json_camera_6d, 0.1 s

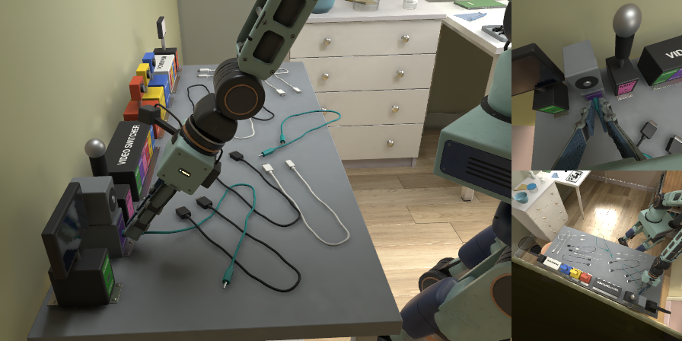R -188 85 764, -59 70 40, -1 -51 86, 10. Base. Camera 1313, -2 -86 -51
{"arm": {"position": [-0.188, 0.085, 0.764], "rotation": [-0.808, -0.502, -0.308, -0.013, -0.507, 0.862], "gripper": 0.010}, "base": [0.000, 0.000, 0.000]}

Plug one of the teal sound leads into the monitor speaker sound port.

{"arm": {"position": [-0.188, 0.084, 0.764], "rotation": [-0.808, -0.503, -0.307, -0.012, -0.508, 0.861], "gripper": 0.020}, "base": [0.000, 0.000, 0.000]}
